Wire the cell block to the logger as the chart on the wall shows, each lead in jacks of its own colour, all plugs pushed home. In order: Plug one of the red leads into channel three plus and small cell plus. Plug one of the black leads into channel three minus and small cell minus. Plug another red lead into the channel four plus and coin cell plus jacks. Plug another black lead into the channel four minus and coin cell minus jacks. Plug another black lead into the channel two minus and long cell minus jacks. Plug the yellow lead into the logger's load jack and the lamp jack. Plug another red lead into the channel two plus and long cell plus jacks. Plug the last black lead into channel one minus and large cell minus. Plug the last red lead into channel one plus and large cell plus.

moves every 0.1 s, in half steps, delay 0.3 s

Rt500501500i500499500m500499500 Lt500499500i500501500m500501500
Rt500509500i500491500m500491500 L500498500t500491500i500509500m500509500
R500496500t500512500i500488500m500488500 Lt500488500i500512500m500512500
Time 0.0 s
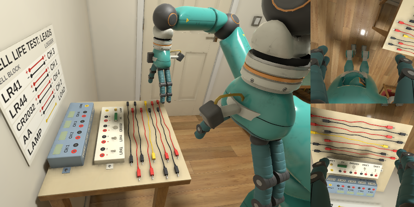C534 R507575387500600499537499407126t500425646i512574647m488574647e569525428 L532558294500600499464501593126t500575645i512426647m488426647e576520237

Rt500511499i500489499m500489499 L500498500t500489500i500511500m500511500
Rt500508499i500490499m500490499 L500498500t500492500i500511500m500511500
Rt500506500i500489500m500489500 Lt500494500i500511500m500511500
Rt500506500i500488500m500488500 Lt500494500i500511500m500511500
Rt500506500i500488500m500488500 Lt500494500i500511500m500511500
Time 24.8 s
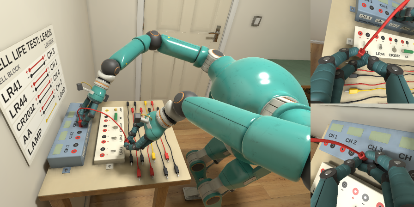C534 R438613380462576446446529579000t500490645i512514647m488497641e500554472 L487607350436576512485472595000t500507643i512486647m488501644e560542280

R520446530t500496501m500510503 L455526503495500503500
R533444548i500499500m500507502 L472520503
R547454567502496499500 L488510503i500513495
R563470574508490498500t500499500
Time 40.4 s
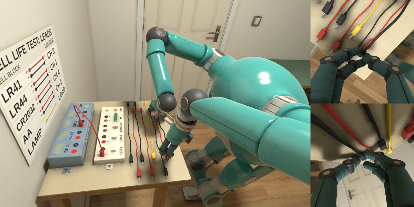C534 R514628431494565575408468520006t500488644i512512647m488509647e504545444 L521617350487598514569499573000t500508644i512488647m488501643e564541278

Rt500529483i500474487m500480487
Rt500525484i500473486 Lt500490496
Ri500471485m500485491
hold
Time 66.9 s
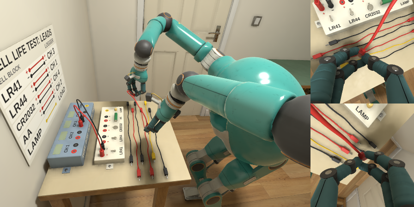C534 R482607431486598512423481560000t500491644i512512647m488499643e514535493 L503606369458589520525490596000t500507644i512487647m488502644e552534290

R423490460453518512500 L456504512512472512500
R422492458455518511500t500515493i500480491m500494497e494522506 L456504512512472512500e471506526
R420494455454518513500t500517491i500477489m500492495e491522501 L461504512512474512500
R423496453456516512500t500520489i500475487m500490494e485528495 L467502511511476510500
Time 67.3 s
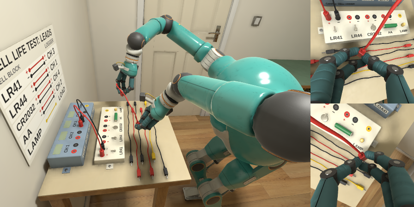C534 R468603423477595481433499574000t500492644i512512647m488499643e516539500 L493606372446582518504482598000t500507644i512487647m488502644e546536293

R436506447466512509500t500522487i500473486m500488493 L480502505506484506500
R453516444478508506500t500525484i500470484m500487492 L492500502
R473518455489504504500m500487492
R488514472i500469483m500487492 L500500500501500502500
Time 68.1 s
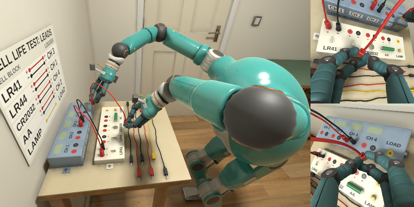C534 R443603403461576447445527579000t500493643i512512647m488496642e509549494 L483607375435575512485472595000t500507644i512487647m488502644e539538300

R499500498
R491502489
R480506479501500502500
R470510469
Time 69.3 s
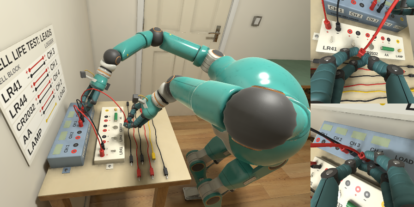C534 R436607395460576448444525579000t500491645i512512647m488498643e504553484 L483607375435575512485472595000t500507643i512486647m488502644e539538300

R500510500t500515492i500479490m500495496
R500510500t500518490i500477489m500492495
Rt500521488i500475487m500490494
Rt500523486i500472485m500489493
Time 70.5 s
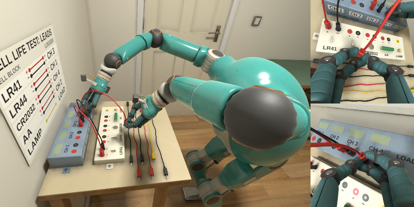C534 R435611395460575448444525579000t500493643i512512647m488495641e503554484 L483607375435575512485472595000t500507643i512486647m488502644e539538300

hold
hold
L497500499
hold
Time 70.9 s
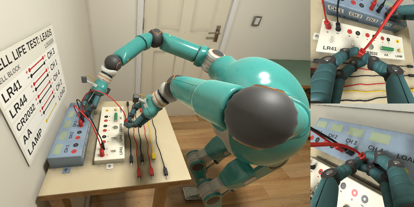C534 R435613395459574447444525579000t500493643i512512647m488495641e503554484 L483607375435575512485472595000t500507643i512486647m488502644e539538300

R503524501t500520488i500478490m500491494
R502518499t500507497i500492498m500497499
R502510499t500499500i500501500m500501500
R502504499t500498500i500502500m500502500
R502500499t500497500i500503500m500503500
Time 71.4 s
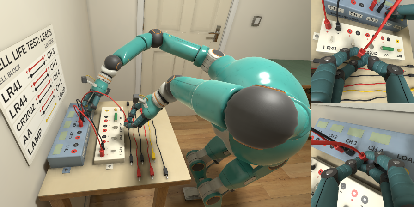C534 R435613395459574447444525579000t500494643i512512647m488495641e503554484 L483607375435575512485472595000t500507643i512486647m488502644e539538300

R502496499t500497499i500503499m500504500
R503494501t500499500 L498500504
R503486505 L481504518493500504500
R507476512i500501500 L464512533488500507500
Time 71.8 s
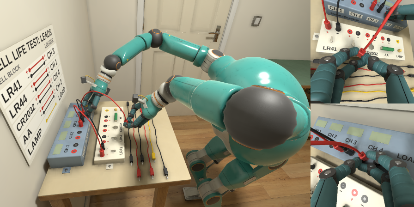C534 R435613395460575448444525579000t500491643i512516647m488497641e503554483 L483607375435575512485472595000t500507643i512486647m488502644e539538300

R514460520 L457522533490500506500
R522446529t500496501i500499500m500511503 L455526522
R535446547t500494502i500499500m500513504 L465522512498500504500
R545454564502498499500t500494502m500513504 L481514504
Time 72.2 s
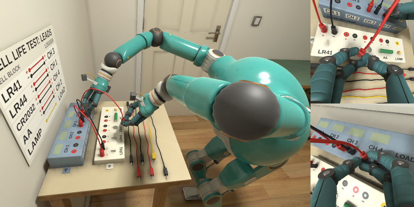C534 R436610396460575448444525579003t500489643i512518647m488501641e504553485 L479608379433574509485476596000t500507643i512486647m488502644e535538305

R563470570508488498500t500496501 L492506502
R580486564516480495500m500505501
R592498557521474492500e542484552
R595500550523470491500t500499500e540486544
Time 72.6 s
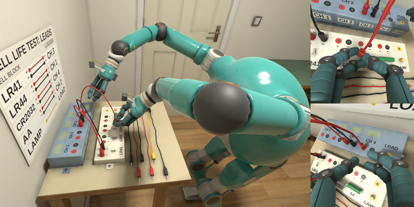C534 R444599406460576448444525579013t500485645i512517647m488512645e510547497 L471612382431572506486478597000t500507643i512486647m488502644e530542311

R595502550524466490500e536490537
R591504548525464492500
R589508544529462490500
R583512541531462489500
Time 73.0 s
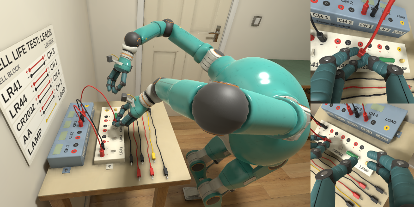C534 R460597418470583452433518572017t500483645i512517647m488516646e520544509 L471613382431572507486478597000t500507643i512486647m488502644e530542311

R579514539531460489500
R579512539529460490500
R572512534527464491500e505490501
R560510527524470493500e502488496
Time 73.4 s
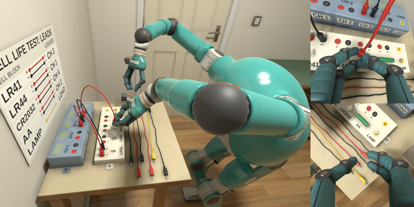C534 R483599430489593466415508552018t500482645i512517647m488517646e526543515 L471613382431572507486478597000t500507643i512486647m488502644e530542311

R535506516515482494500
hold
hold
hold
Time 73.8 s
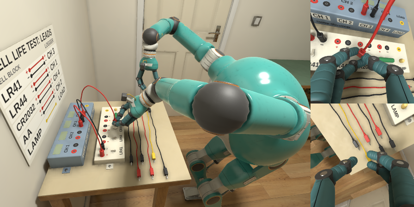C534 R499602438501599484404505529018t500482645i512517647m488517646e528541516 L471613382431572507486478597000t500507643i512486647m488502644e530542311

L487504501501500497500e498496508
L470508501
L458510504499502498500
L455514503498502497500
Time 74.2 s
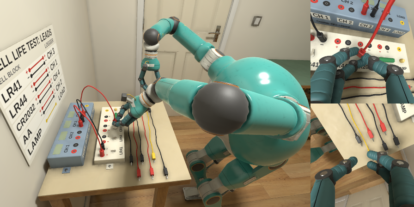C534 R500602439503599486404506526018t500482645i512517647m488517646e527541516 L471613382431572507486478597000t500507643i512486647m488502644e530542311

L467516503
L482516501
L493516500
L498518501
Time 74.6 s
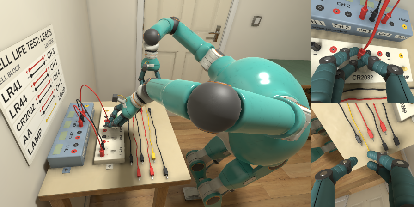C534 R500602439503599486404506527018t500482645i512517647m488517646e527541516 L464615382433574507486479597000t500507643i512486647m488502644e528544314

L500518500
L500516500
L500514500t500484492i500516494m500509495
Lt500482489i500518492m500512493
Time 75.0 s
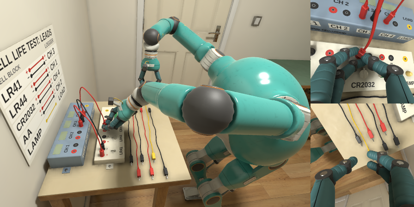C534 R500602439503599486404506527018t500482645i512517647m488517646e527541516 L460619383433574507486479597000t500507643i512486647m488502644e526547315

Lt500479487i500521491m500514492
L502506499t500477485i500523489m500516490
Lt500475483i500526487m500517489
Lt500474482i500527487m500518489
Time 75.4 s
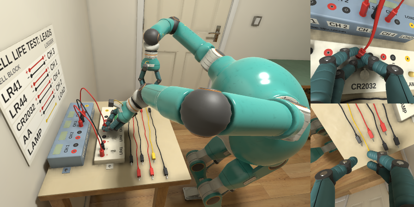C534 R500602439503599486404506527018t500482645i512517647m488517646e527541516 L460621383433574507486479597000t500506643i512486647m488502644e526548315

hold
L500508500
L500514500
L502520499
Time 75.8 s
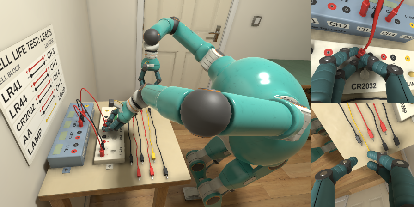C534 R500602439503599486404506527018t500482645i512517647m488517646e527541516 L460621383433574507486479597000t500505642i512486647m488504643e526548315

L502528499e496506505
L502532499e494512506
L502534499e493518504
Lt500476485i500528486e495514503
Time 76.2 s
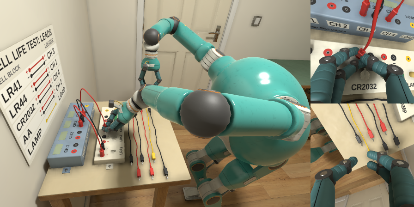C534 R501602439503599486404506527018t500482645i512517647m488517646e527541516 L460621383432573507486479597000t500505642i512486647m488504643e526549315

R497502499
L502528499
hold
hold
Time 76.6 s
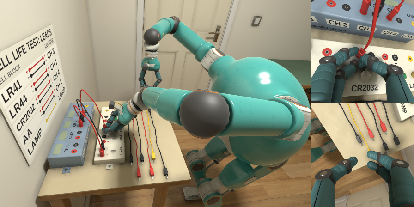C534 R501602439503599486404506527018t500482645i512517647m488517646e527541516 L460623383432573507487479597000t500505642i512486647m488505643e525549316

L502520499t500486492i500516493m500509494
L503510498t500499500i500502500m500501500
L502504499t500501500i500499500m500499500
L502500499t500502500i500498500m500498500
L502498499t500502499i500497499m500497499
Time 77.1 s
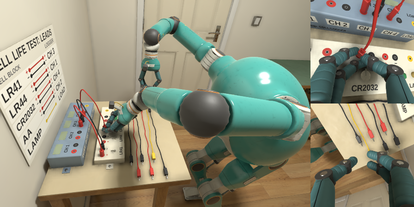C534 R501602439503599486404506527018t500482645i512517647m488517646e527541515 L460622383432573507487479597000t500506642i512486647m488504643e525549316

L503496501t500504500i500496499m500491501
L507488500t500505502i500497499m500485502
L513476499t500506503i500499500m500486503
L524460497i500503500m500490502
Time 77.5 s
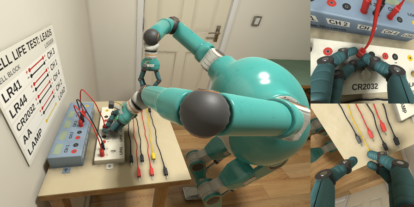C534 R500602439503599486404506527018t500482645i512517647m488517646e527541516 L460622383433574507486479597000t500509642i512483647m488502643e526549315

L535448496499502498500t500505501i500502500m500493501e522458487
L546448487492506491500
L556456476485512483500
L558470468477518477500
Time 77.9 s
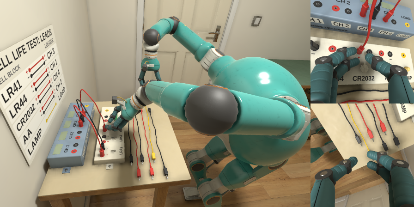C534 R500602439503599486404506527018t500482645i512517647m488517646e527541516 L465615382433574507486479597013t500515645i512482647m488487646e528545314

L555486463471522471500
L554492461469524467500
L554494458469524467500
L554494458469522467500
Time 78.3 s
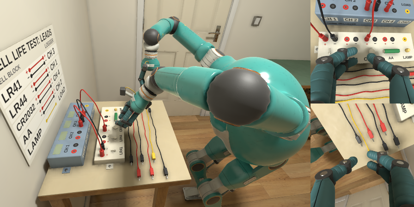C534 R500602439503599486404506527018t500482645i512517647m488517646e527541516 L475607377442581504493491599018t500518645i512483647m488484646e534535309

L554494461469522467500
L549496466468524466500e503484512
L543502470469524467500e496488521
L537508473469524467500
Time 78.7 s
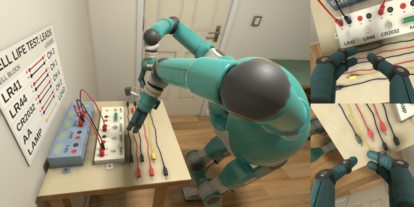C534 R500602439503599486404506527018t500482645i512517647m488517646e527541516 L488606368463592492511513598018t500518645i512483647m488483646e538531307

L536512474469522467500
L534512475469522467500
L533512478470524469500
L533512478470524469500
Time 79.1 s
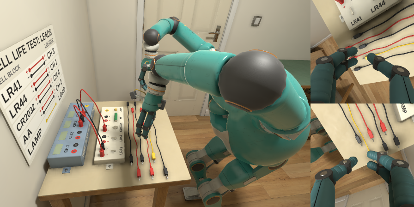C534 R500602439503599486404506527018t500482645i512517647m488517646e527542515 L498606361483595474535530589018t500518645i512483647m488483646e538528310

L535512477468522470500
L535514477468522470500e480506537
L535514477469524467500e481506539
L535514477469524467500
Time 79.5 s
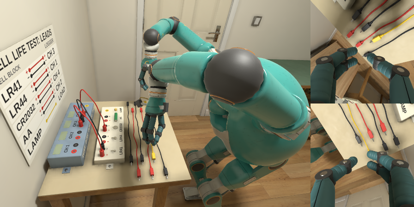C534 R500602439503599486404506527018t500482645i512517647m488517646e527542515 L507608355500589454558538572018t500518645i512483647m488484646e534530317

L533518478471522471500
L524528486480514479500
L514534492488508488500
L505526497
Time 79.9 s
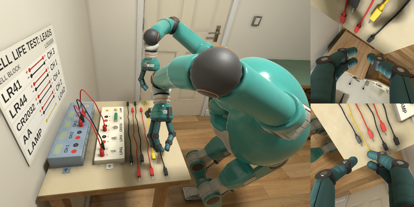C534 R500602439503599486404506527018t500482645i512517647m488517646e527541515 L515611349509574433578536551018t500518645i512483647m488483646e529532325

L502512499
L500504500500500500500
hold
L500500500
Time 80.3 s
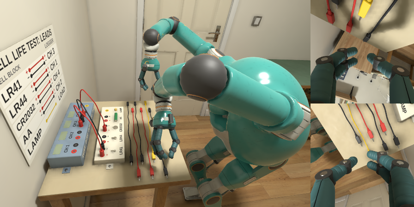C534 R500602439503599486404506527018t500482645i512517647m488517646e527541515 L518617347511566425585532541018t500518645i512483647m488483646e526537329

hold
L502502499
L501516490
L503532482
L503540477500502500500
L502542480
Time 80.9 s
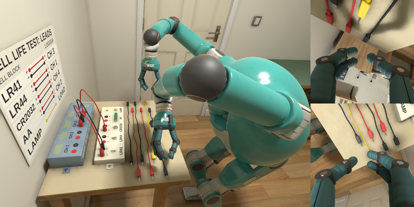C534 R500602439503599486404506527018t500482645i512517647m488517646e527541516 L518617346511565425586532541018t500518645i512483647m488483646e526537329

L500536488
L500524496
L500512500e498504504
L500508500e499498503
